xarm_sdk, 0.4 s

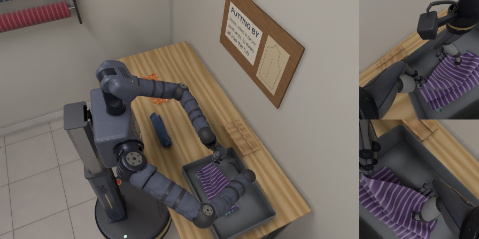R 522 -262 39, -55 -3 -83, 76 39 -52, 48, tips 15 15 125, 21 78 126, 4 78 126, -12 78 121, -28 81 109. L 481 -136 114, -23 -17 -96, -97 -7 25, 0, tips 13 -46 124, 22 -49 125, 8 -53 129, -12 -43 120, -28 -49 109. Base. Camera 109 -787 1414, 16 59 -79, 97 -25 1
right.set_servo_cartesian([521.8, -261.8, 38.6, -148.0, -10.9, 110.1])
right.set_gripper_position(422)
right.move_thumb(15.1, 15.5, 124.6)
right.move_index(21.3, 77.9, 125.9)
right.move_middle(3.8, 78.4, 125.5)
right.move_ring(-12.4, 78.5, 121.2)
right.move_little(-27.8, 81.0, 109.0)
left.set_servo_cartesian([481.2, -136.3, 113.9, 165.5, -8.7, -83.9])
left.set_gripper_position(0)
left.move_thumb(13.2, -45.9, 124.2)
left.move_index(22.1, -49.1, 125.3)
left.move_middle(8.4, -53.5, 128.7)
left.move_ring(-11.7, -43.0, 119.7)
left.move_little(-27.6, -48.6, 108.8)
base.move(0.0, 0.0, 0.0)

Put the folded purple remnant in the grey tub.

right.set_servo_cartesian([530.2, -283.7, 38.6, -147.9, -9.9, 113.6])
right.set_gripper_position(420)
right.move_thumb(15.2, 15.2, 124.6)
right.move_index(21.3, 78.1, 125.9)
right.move_middle(3.9, 78.5, 125.5)
right.move_ring(-12.4, 78.6, 121.3)
right.move_little(-27.7, 81.2, 108.9)
left.set_servo_cartesian([481.5, -136.3, 113.9, 165.5, -8.7, -83.9])
left.move_thumb(19.5, -80.4, 105.5)
left.move_index(18.0, -28.2, 113.9)
left.move_middle(4.9, -37.5, 119.1)
left.move_ring(-11.6, -42.8, 119.6)
left.move_little(-27.5, -48.5, 108.8)
